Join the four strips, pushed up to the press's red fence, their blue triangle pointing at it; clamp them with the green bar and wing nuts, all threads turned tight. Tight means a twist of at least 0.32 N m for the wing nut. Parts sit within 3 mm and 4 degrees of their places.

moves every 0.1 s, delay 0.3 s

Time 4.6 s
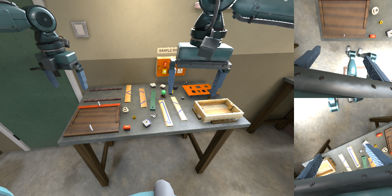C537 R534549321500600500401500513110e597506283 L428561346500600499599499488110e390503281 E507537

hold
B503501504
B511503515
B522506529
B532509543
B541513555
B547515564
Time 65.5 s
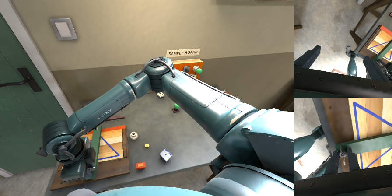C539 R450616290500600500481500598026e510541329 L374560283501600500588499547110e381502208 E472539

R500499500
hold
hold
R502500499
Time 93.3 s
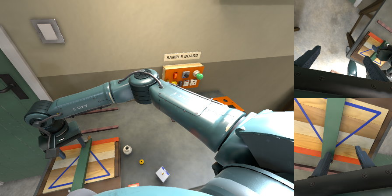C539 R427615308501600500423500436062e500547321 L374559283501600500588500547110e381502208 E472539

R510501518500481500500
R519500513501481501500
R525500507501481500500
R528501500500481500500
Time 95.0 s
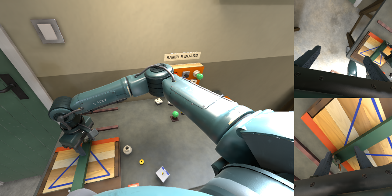C539 R439616314500600500478501402056e510546329 L374559283501600500588499547110e381502208 E472539

hold
R500500500500500500460
R500500500500500500460
R500500500500500500460
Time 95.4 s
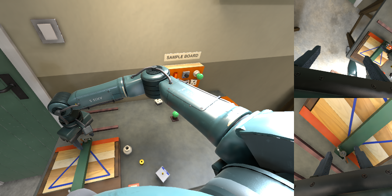C539 R436616319501600500465500406056e508547327 L374559283501600500588499547110e381502208 E472539

R500500500500500500460
R500500500500500500466
hold
hold
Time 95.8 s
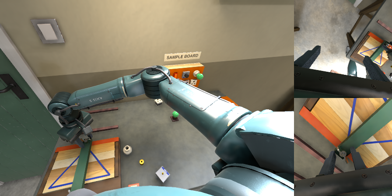C539 R436616319501600500465500406034e508547327 L374559283501600500588499547110e381502208 E472539

hold
hold
hold
R500500500500522500504
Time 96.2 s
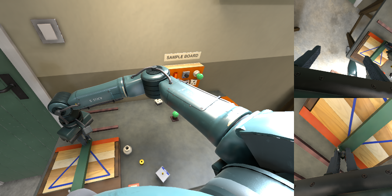C539 R436616319501600500465500406015e508547327 L374559283501600500588499547110e381502208 E472539

R500500500500545500500
R500500500500554500500e500496500
R500500500500554500500
R500500500501555500500
R500500500501555500500
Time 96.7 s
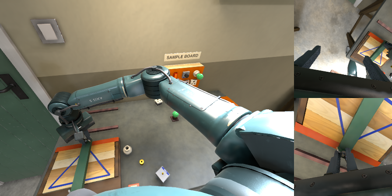C539 R436616319501600500430500429015e508547327 L374559283501600500588499547110e381502208 E472539

R500500500500554500500
R500500500500551500500
R500499500500533500500
hold
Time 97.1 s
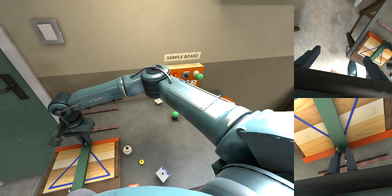C539 R436616319501600500400501492015e508546327 L374560283501600500588499547110e381502208 E472539

hold
hold
hold
hold
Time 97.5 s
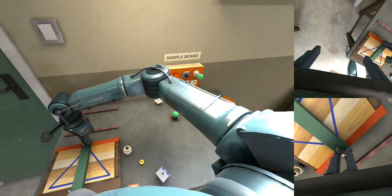C539 R436616319501600500408501540015e508546327 L374560283501600500588499547110e381502208 E472539

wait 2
R500498500500517500500
R500498500500534500500
R500498500500540500500
R500498500500538500500
R500498500500524500500
R500498500500509500500
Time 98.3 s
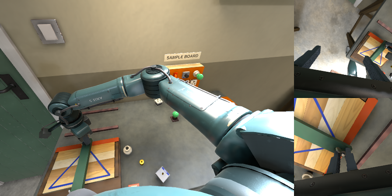C539 R436616318501600500425501566015e508546327 L374560283501600500588499547110e381502208 E472539

hold
hold
R500498500501524500500
R500498500501543500500
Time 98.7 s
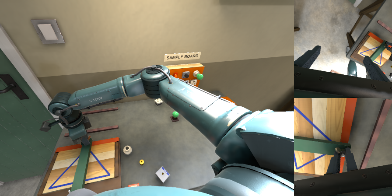C539 R436616318501600500446501584015e508547327 L374560283501600500588499547110e381502208 E472539

R500499500500532500500
R500499500500513500500
hold
hold
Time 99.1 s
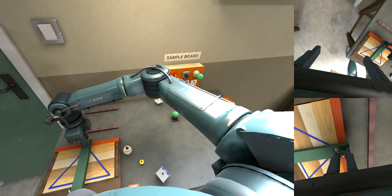C539 R436616318501600500480500598015e508546327 L374560283501600500588499547110e381502208 E472539

R500499500500524500500
R500499500500543500500
R500499500500533500500
hold
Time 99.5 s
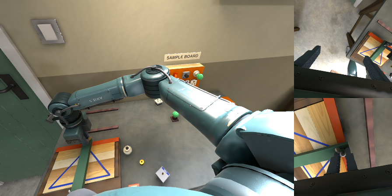C539 R436616319501600500488500599016e508547327 L374560283501600500588499547110e381502208 E472539

hold
hold
R500499500500519500500
R500499500500533500500
